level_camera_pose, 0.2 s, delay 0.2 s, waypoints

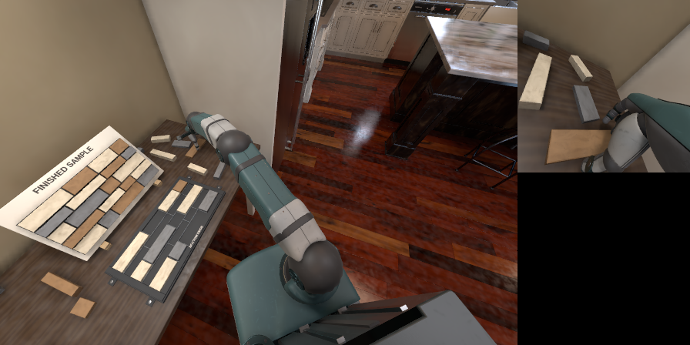R -334 710 727, -4 100 -3, -52 0 86, 44, tips 15 6 124, 15 88 125, 7 43 74. Base. Camera 1573, 0 80 60, 100 0 0
R416678432496600497448500586044t500500500i500500500m500500500 B500500500

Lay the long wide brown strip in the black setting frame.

R416684432494600497452500588045 B501500500
